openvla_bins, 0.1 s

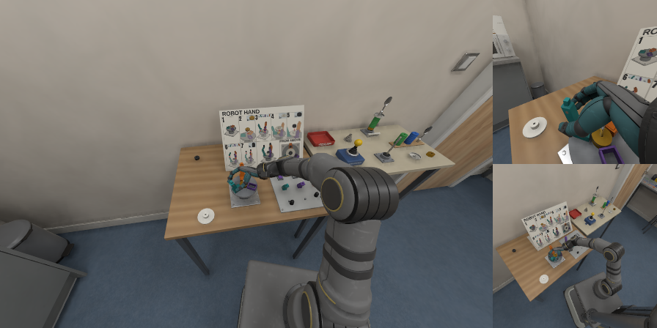R -50 82 651, -63 76 16, -63 -62 47, 38, tips 13 14 104, 18 64 105, 3 64 106. Base. Head 9 46. Camera 636, 0 -70 -72

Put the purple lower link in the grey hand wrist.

131 120 126 128 128 128 119 128 128 128 128 128 128 128 128 128 128 128 128 128 128
